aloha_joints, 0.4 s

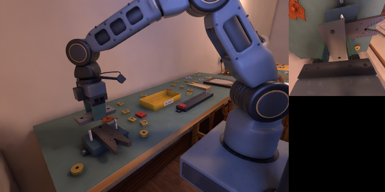R joints -44 26 91 0 64 -46, 405 339 105, -1 -1 -100, -100 -1 1, 48. Torso joints 435. Base. Camera -29 500 316, 71 -61 -35, -66 -75 -5
[-0.776, 0.457, 1.588, 0.000, 1.110, -0.802, 0.51, 0.435, 0.000, 0.000, 0.000]

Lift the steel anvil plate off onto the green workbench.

[-0.711, 0.706, 1.220, -0.002, 1.222, -0.875, 0.36, 0.435, 0.000, 0.000, 0.000]
